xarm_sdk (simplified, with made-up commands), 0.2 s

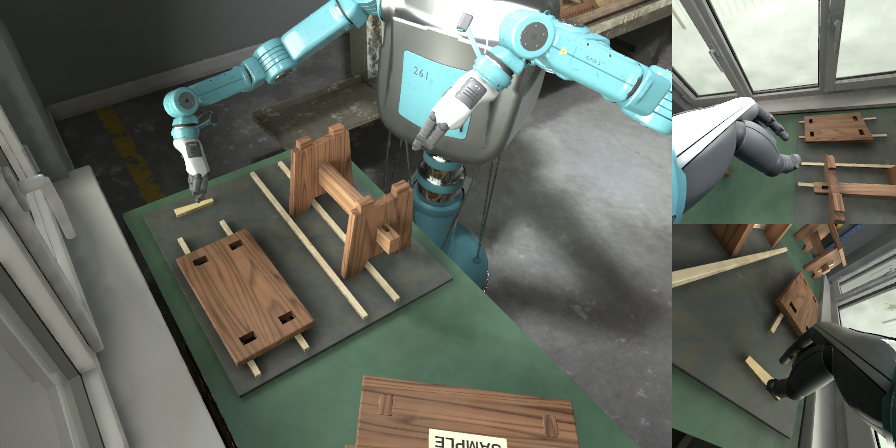R 614 -394 64, 23 -11 -97, 44 90 0, 18, tips 15 24 124, 15 70 125, 6 44 74. L 523 159 427, -1 -45 -89, -100 -8 5, 16, tips 16 -25 124, 15 -68 125, 6 -43 74. Base. Camera 1205 466 986, -56 -40 -73, -59 81 0
right.set_servo_cartesian([613.8, -394.2, 63.8, 179.8, 14.8, 153.8])
right.set_gripper_position(157)
right.move_thumb(15.1, 23.9, 124.5)
right.move_index(14.7, 69.7, 125.2)
right.move_middle(6.4, 43.5, 74.0)
left.set_servo_cartesian([522.6, 158.6, 426.9, 176.8, -26.8, -84.2])
left.set_gripper_position(140)
left.move_thumb(15.5, -25.0, 123.9)
left.move_index(15.4, -68.3, 125.1)
left.move_middle(6.4, -43.3, 74.4)
base.move(0.0, 0.0, 0.0)

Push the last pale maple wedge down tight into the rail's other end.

right.set_servo_cartesian([613.8, -394.2, 63.5, 179.8, 14.8, 153.8])
right.set_gripper_position(160)
right.move_thumb(15.3, 23.8, 124.4)
right.move_index(15.3, 69.8, 124.6)
right.move_middle(6.5, 43.5, 73.6)
left.set_servo_cartesian([522.6, 158.6, 427.0, 176.9, -26.8, -84.2])
left.set_gripper_position(143)
left.move_thumb(15.5, -24.6, 124.4)
left.move_index(15.3, -68.1, 125.1)
left.move_middle(6.3, -43.3, 74.3)
